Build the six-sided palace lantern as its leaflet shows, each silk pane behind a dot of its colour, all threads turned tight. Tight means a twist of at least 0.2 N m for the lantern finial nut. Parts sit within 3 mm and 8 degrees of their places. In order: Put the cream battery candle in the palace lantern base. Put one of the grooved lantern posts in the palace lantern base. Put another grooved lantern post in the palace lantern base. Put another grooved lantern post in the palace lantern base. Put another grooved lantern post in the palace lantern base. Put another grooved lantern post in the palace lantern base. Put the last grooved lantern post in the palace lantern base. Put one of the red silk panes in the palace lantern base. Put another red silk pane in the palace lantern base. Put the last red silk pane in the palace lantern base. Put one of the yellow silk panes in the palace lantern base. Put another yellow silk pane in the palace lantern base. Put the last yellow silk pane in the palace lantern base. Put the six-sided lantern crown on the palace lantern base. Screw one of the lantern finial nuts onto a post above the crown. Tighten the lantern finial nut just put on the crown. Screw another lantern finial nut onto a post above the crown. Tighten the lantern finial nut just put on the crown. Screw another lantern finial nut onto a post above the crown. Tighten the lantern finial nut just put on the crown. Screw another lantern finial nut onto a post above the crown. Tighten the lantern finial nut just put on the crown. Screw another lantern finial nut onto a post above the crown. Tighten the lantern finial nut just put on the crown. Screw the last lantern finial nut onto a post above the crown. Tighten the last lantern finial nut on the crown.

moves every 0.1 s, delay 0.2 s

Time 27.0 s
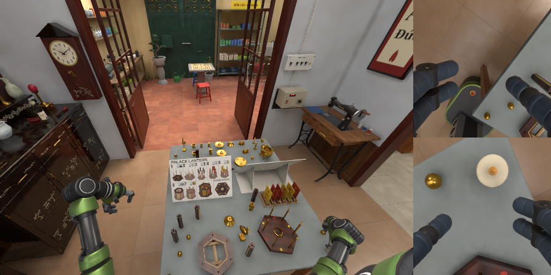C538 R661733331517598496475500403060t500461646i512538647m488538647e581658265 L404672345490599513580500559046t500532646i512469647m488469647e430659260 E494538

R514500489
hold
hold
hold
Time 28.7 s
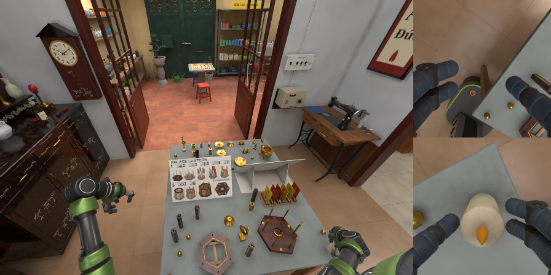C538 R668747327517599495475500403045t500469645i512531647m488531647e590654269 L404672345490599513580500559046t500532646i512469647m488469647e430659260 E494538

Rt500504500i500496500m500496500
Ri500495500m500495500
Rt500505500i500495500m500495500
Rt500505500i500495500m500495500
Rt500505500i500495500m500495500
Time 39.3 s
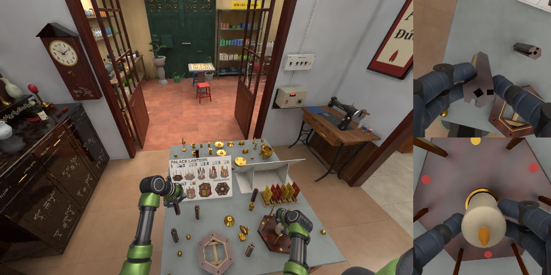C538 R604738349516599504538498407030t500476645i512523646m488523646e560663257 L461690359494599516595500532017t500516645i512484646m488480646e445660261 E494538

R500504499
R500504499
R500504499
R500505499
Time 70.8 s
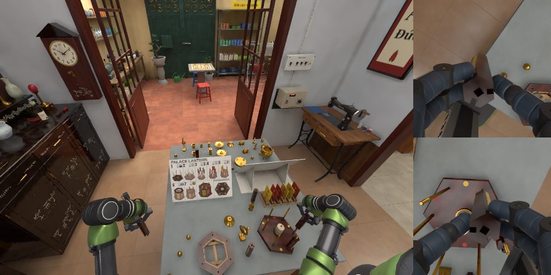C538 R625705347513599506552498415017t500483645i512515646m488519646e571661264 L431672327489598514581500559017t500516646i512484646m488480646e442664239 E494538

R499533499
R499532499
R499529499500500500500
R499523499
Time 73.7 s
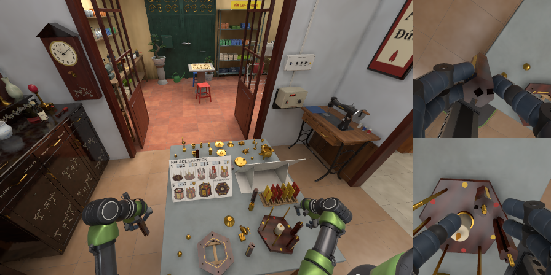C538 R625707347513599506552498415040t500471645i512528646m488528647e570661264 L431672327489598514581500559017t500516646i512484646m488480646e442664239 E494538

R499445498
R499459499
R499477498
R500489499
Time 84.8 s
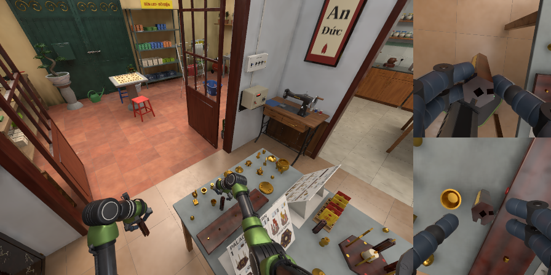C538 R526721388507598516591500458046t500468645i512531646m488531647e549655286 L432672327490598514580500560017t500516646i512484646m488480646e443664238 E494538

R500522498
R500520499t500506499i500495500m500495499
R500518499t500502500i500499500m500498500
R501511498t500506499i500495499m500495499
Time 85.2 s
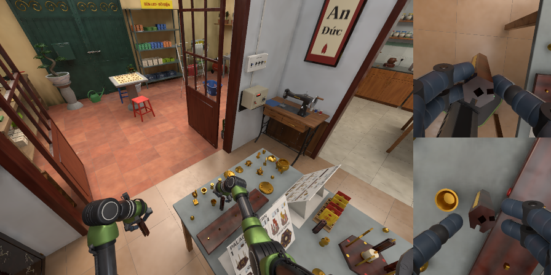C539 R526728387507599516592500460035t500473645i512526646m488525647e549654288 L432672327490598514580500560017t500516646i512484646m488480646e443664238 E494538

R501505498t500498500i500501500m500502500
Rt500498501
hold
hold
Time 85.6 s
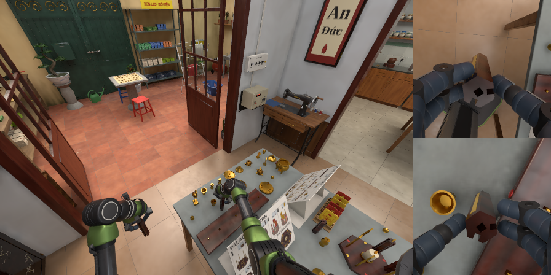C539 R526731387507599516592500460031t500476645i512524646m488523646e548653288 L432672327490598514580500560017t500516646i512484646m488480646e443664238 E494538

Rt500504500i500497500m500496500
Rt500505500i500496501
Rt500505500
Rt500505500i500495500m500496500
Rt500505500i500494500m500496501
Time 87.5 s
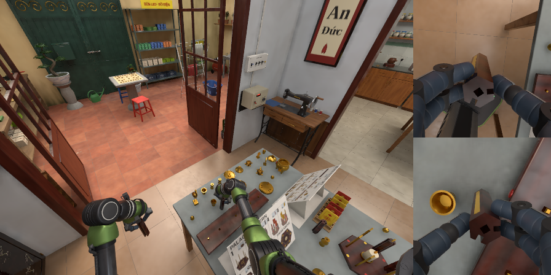C539 R526731387507599516592500460019t500483645i512517646m488520646e549654288 L432672327490598514580500560017t500516646i512484646m488480646e443664238 E494538

R499451499500499499500
R496441498
R491436496500498500500t500509497i500494498m500490497
R479437491499495500500t500510496i500493497m500489496
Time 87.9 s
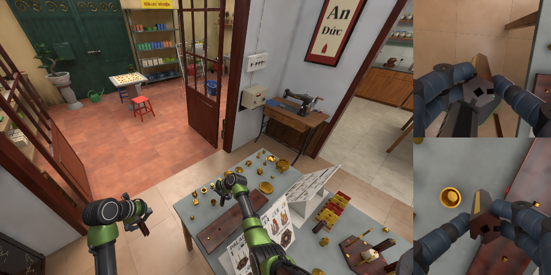C538 R525715387507598516592500461019t500483645i512517646m488520646e549655285 L432672327490598514580500560017t500516646i512484646m488480646e443664238 E494538

R466441487499492500500t500512496i500492497m500488496
R453447483499489500500
R446451480499487500500
R443454478499486500500
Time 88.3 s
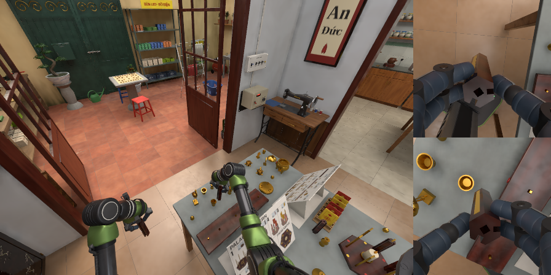C539 R517697384506598516594500466019t500483645i512516646m488520646e547655285 L431672327490598514580500560017t500516646i512484646m488480646e443664238 E494538

R442455478499486500500
R444458478499487500500
R448461479500488500500
R458468483500491501500
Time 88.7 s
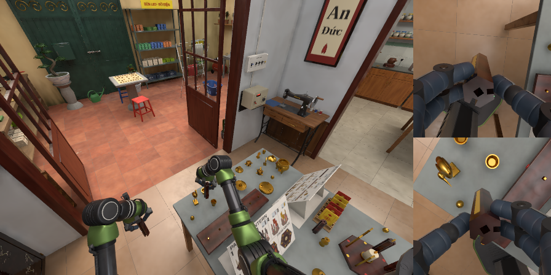C538 R498681377504599517598499482018t500483645i512516646m488520646e541653287 L432672327490598514580500560017t500516646i512484646m488480646e443664238 E494538

R470476487500493501500
R484486492
hold
hold
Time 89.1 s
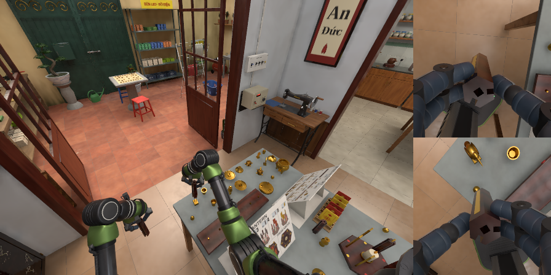C538 R484670372502599517600499493018t500483645i512516646m488520646e534651289 L432672327490598514580500560017t500516646i512484646m488480646e443664238 E494538

hold
hold
hold
R500499499 B498499500
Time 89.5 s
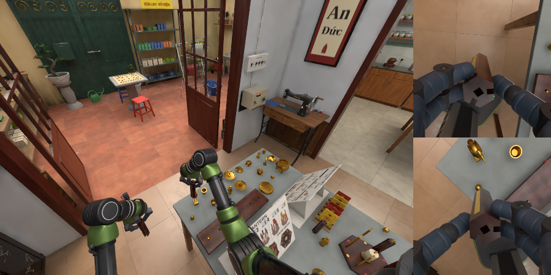C539 R482670371501599517600500494018t500483645i512516646m488520646e533650290 L432672327490598514580500560017t500516646i512484646m488480646e443664238 E494538

B491498500
B481496500
B471494500
B462491500
B454489500
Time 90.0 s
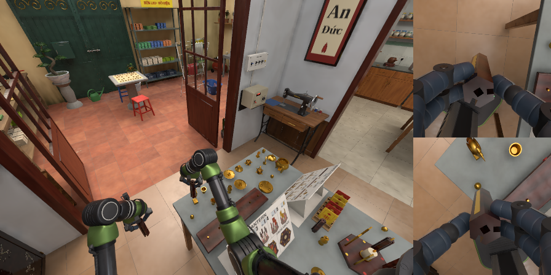C539 R483670370502599516600499494018t500483645i512516646m488520646e534650287 L432673325490599513580500560017t500516646i512484646m488480646e444664235 E494538

B447487501
B441486501
B436486500
B434485500
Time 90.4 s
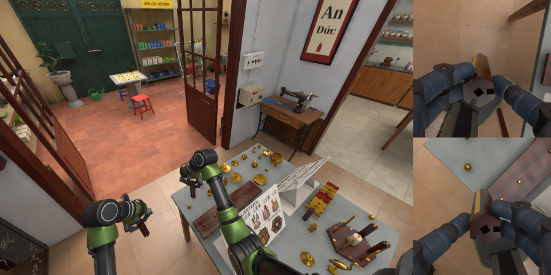C539 R483669371501599517600500494018t500483645i512516646m488520646e534650286 L432672326490598514580500560017t500516646i512484646m488480646e444664234 E494538

B433484500
B432484501
B433485501
B437486500
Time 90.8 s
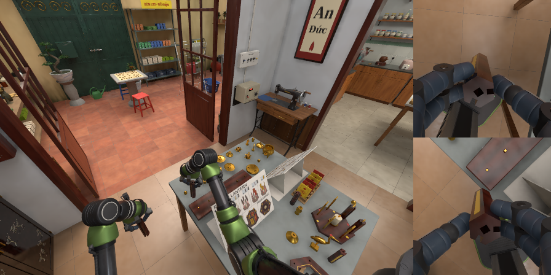C539 R482669371501599517600500494018t500483645i512516646m488520646e534650286 L432672327490598514580500560017t500516646i512484646m488480646e444664234 E494538

B442487500
B447488500
B454489500
B463491500
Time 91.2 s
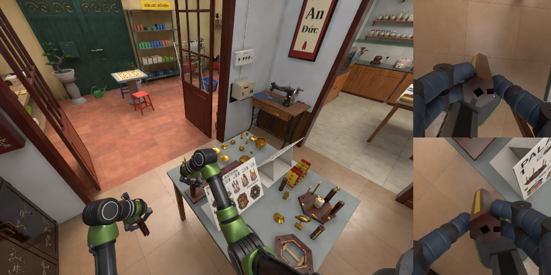C538 R482669372501599517600500494018t500483645i512516646m488520646e533650289 L431672327490598514580500560017t500516646i512484646m488480646e443664237 E494538

B472493501
B482496501
B491498500
B495496502
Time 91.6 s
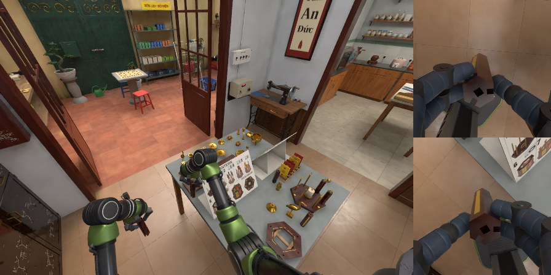C538 R482669373501599517600500494018t500483645i512516646m488520646e532650291 L431672328489598514580500560017t500516646i512484646m488480646e442664239 E494538

B492489509
B486479518
B479470525
Rt500511496i500493498m500487495 B473462531
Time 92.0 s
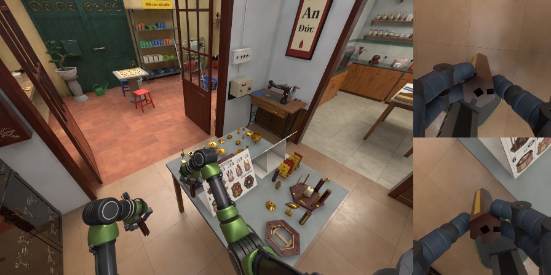C539 R483670371502599516600499494018t500483645i512516646m488520646e536650288 L432673326490599513580500560017t500516646i512484646m488480646e446664235 E494538

B468455536
B465449541
B464446544
B463445546
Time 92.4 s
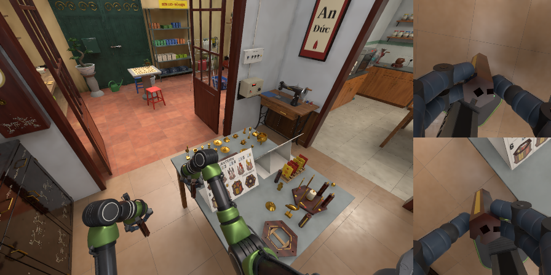C539 R483669371501599517600500494018t500483645i512516646m488520646e534651289 L433672326490598514580500560017t500516646i512484646m488480646e444664237 E494538

B463445545
B464447543
B467451540
B470456537
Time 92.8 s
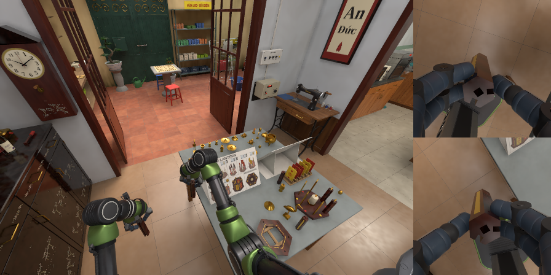C538 R482670372501599517600500494018t500483645i512516646m488520646e533650290 L432672327490598514580500560017t500516646i512484646m488480646e443664238 E494538

B474463531
B480471524
B486481516
B493490509
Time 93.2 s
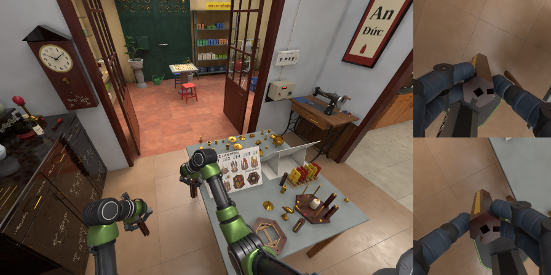C538 R482669372501599517600500494018t500483645i512516646m488520646e531650291 L431672327489598514580500560017t500516646i512484646m488480646e442664240 E494538

B498495503
B500491502
B499482504
B497471507
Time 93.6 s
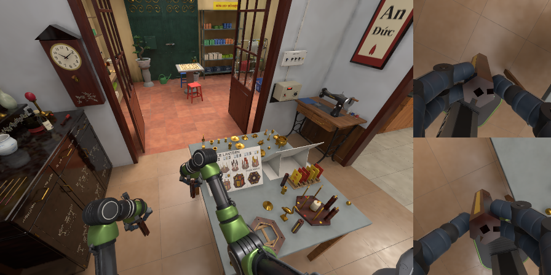C538 R482669372501599517600500494018t500483645i512516646m488520646e532650291 L431672327489598514580500560017t500516646i512484646m488480646e442664239 E494538

B496461509
B496453510
B496447512
B496442514
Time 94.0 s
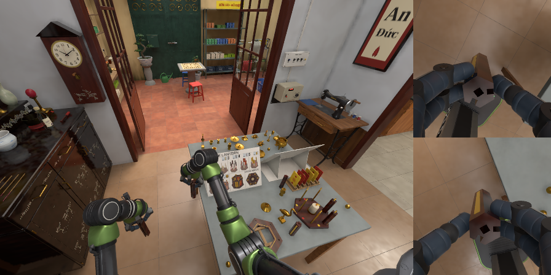C539 R484670371502599517600499494018t500483645i512516646m488520646e536650289 L434673326490599514580500560017t500516646i512484646m488480646e446664238 E494538

B495437515
B495434516
B495433516
B495433516
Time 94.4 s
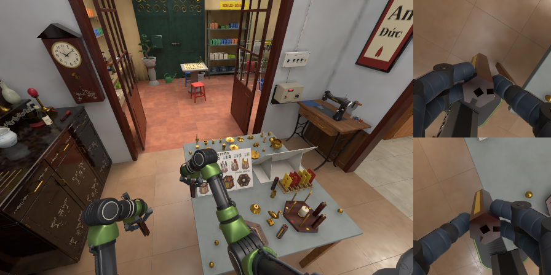C538 R482670372501599517600500494018t500483645i512516646m488520646e533650290 L432672327490598514580500560017t500516646i512484646m488480646e443664238 E494538

B495433515
B495436515
B495440514
B496446513
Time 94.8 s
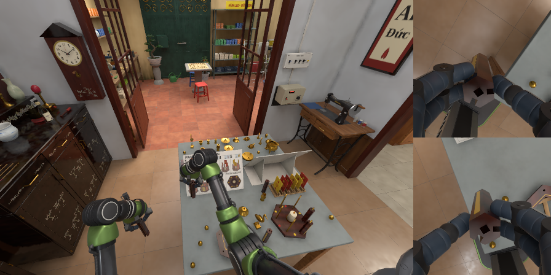C538 R482669372501599517600500494018t500483645i512516646m488520646e533650290 L432672327490598514580500560017t500516646i512484646m488480646e443664238 E494538

B497453511
B497461509
B497469507
B498478506
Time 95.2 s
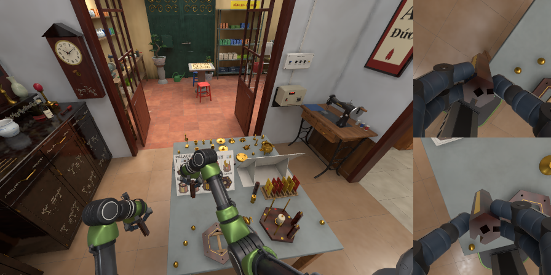C539 R482670372501599517600500494018t500483645i512516646m488520646e533650290 L431672327489598514580500560017t500516646i512484646m488480646e443664238 E494538

B499487503
B500494501
B500493500
B499485500
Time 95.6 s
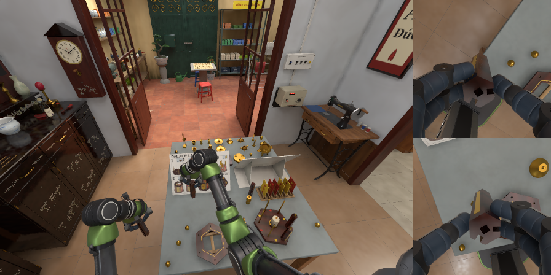C538 R482669372501599517600500494018t500483645i512516646m488520646e531650290 L431672327489598514580500560017t500516646i512484646m488480646e442664238 E494538

B499475500
B499467500
B498459500
B498452500
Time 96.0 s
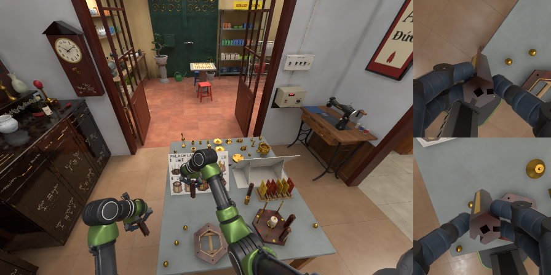C538 R484670372502599517600499494018t500483645i512516646m488520646e536650290 L433673327490599514580499560017t500516646i512484646m488480646e446664238 E494538

B498446500
B498441500
B498437500
B498434500
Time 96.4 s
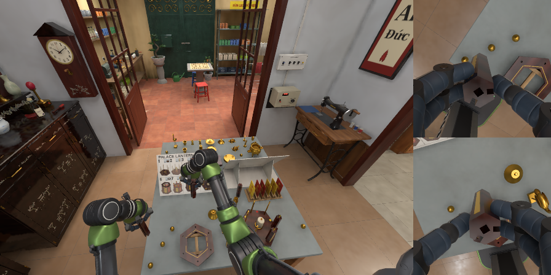C538 R483670372501599517600500494018t500483645i512516646m488520646e536650290 L432672327490598514580500560017t500516646i512484646m488480646e446664238 E494538

B497432500
B497431500
B497431500
B497432500
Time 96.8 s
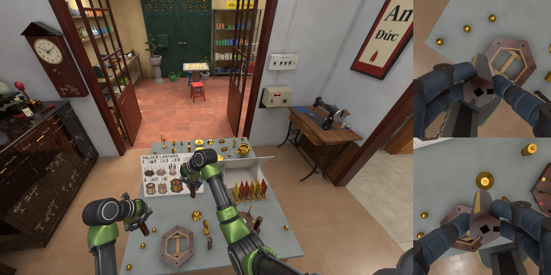C539 R483670371501599517600500494018t500483645i512516646m488520646e534650290 L432673327490599514580500560017t500516646i512484646m488480646e444664238 E494538

B498436500
B498440500
B498445500
B498451500
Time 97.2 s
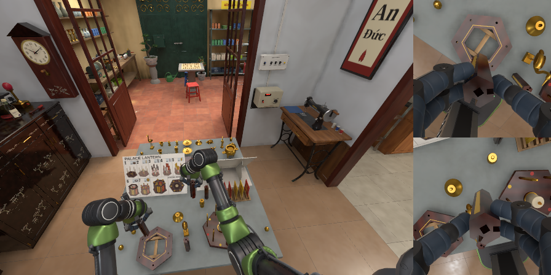C538 R482669372501599517600500494018t500483645i512516646m488520646e532650290 L431672327489598514580500560017t500516646i512484646m488480646e442664238 E494538

B499458500
B499465500
B499473500
B499481500
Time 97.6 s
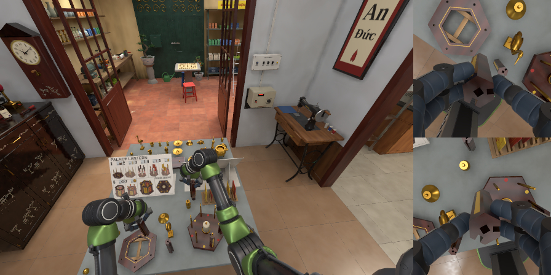C539 R482670372501599517600500494018t500483645i512516646m488520646e532650290 L431672327489598514580500560017t500516646i512484646m488480646e442664238 E494538

B499490500
hold
hold
hold
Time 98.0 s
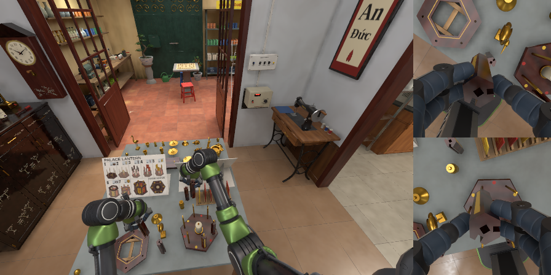C539 R482670371501599517600500494018t500483645i512516646m488520646e531650290 L431672327489598514580500560017t500516646i512484646m488480646e441664238 E494538

hold
hold
hold
hold
